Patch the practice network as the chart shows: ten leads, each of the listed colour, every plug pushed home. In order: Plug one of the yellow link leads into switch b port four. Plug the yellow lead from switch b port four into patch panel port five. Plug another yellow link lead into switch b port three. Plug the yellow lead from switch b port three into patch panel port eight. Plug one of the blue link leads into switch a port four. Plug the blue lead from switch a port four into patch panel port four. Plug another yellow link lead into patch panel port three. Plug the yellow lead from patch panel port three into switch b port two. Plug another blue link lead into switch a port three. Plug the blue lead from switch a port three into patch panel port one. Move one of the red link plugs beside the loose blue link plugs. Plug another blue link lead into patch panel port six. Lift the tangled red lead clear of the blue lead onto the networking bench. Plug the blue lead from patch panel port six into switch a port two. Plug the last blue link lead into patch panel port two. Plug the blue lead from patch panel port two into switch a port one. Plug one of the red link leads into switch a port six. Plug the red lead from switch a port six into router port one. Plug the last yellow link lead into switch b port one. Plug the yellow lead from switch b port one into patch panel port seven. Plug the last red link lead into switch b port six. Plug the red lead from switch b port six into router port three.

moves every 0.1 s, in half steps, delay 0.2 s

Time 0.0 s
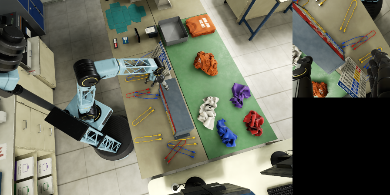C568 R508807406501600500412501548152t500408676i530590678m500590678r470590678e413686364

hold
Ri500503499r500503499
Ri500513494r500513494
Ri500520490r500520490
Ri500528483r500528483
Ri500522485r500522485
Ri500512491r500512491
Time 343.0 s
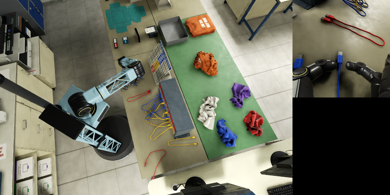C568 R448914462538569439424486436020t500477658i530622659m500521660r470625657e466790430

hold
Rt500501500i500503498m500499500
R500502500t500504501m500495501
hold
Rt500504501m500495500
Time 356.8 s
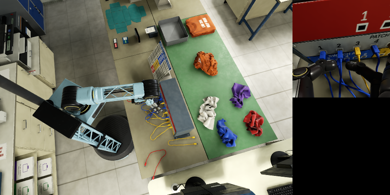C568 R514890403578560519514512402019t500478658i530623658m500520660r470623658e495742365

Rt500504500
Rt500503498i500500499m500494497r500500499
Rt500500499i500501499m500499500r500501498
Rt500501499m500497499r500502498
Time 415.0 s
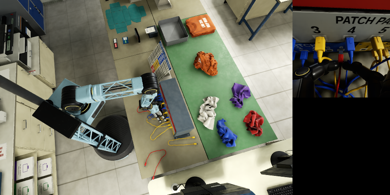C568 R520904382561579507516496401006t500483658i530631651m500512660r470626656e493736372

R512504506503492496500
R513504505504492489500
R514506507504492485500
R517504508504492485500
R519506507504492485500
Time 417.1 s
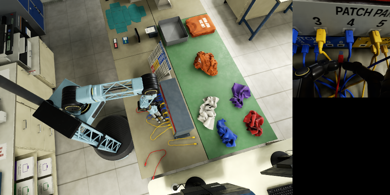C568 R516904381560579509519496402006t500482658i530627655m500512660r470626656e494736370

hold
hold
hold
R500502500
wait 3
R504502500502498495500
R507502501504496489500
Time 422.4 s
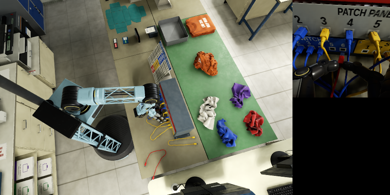C568 R518905381577558527531503405006t500482658i530627655m500512660r470626656e495753361

hold
hold
hold
R506500504
R507500506
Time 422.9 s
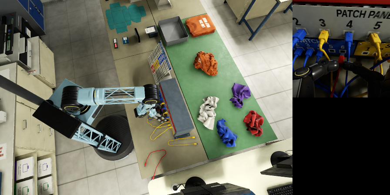C568 R519905381577558527530504405006t500482658i530628654m500512660r470626656e495753361

R510500506
R512500506
R513500505e500494504
R512500503501496502500e500494504
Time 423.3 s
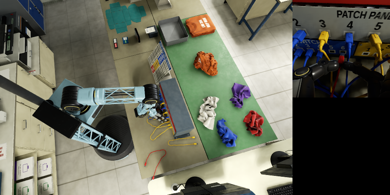C568 R520905382577557527530504405006t500482658i530629653m500512660r470626656e495753361

R511502504
R511502504
hold
hold
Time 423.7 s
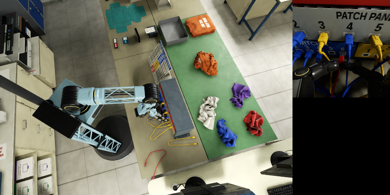C568 R521905382578557526530504405006t500482658i530630652m500512660r470626656e494753362

R512500503501494502500
R515500504501492502500
R518500505
R520502506
hold
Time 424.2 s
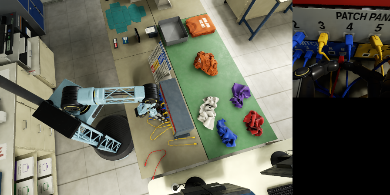C568 R521905382577557527530504405006t500482658i530630652m500512659r470626656e494753362

hold
R515502504
R511500504
R510500502504492505500
R512500501509488505500
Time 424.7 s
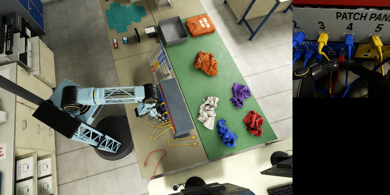C568 R521905382578557527530504405007t500482658i530630652m500512659r470626656e494753362

R511500499512488506500
R511502499512488507500
R514502502510490506500
R514502502
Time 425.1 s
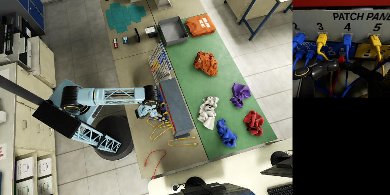C568 R521904382575557533533510406006t500482658i530630652m500512659r470626656e495753357

R515502504
R516502506
R515502504501496502500
hold
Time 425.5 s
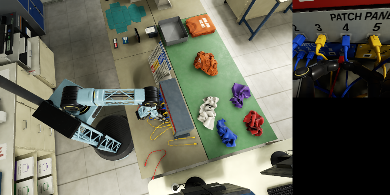C568 R522904382574557535534512407006t500482658i530630652m500512659r470626656e495752356

hold
R516502506500496500500
R518502505
R519502507
R520502506500496500500
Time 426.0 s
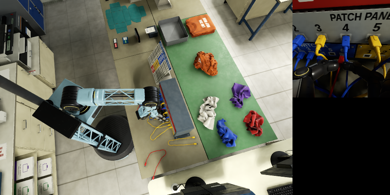C568 R522904382575557534533512407006t500482658i530630652m500511659r470626656e495752356

hold
hold
R520502504498498501500
R519502502
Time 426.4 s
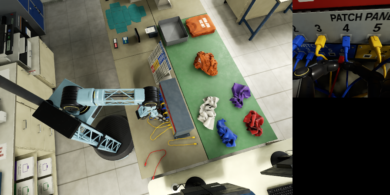C568 R522904382575557534533512406007t500481658i530630652m500512659r470626656e495753356

R518502500498498501500
R518502500498500501500
hold
R521502501498500501500
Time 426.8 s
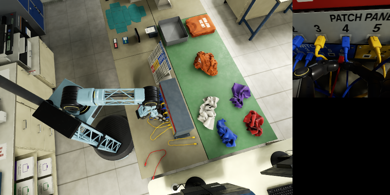C568 R522904382575557532532511406006t500481658i530629653m500511659r470626656e495752357

hold
R519502502500500500500
R519504502500498500500
hold
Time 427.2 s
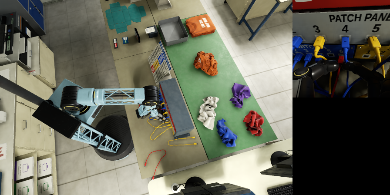C568 R523904382576558530530510405007t500481657i530629653m500512659r470626656e495752357

hold
R519502502498500501500
R521502503498502501500
R523504502497502499500
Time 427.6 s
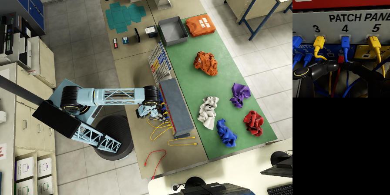C568 R523904382576557530530510405007t500481657i530629653m500512659r470626656e495752357

R524504504497502499500
hold
hold
R511502499500500500500t500500501i500496503m500505501r500498501
